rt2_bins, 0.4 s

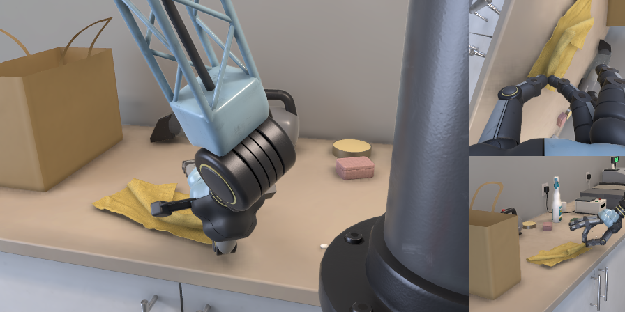R 371 548 41, 56 48 -68, 51 44 73, 0, tips 0 -10 176, 30 98 175, 0 11 179, -30 99 174. Camera -197 212 424, 82 43 -38, 46 -89 -3

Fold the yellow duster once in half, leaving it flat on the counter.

0 126 127 132 128 128 128 229 128 115 131 128 141 118 128 144 132 128 139 120
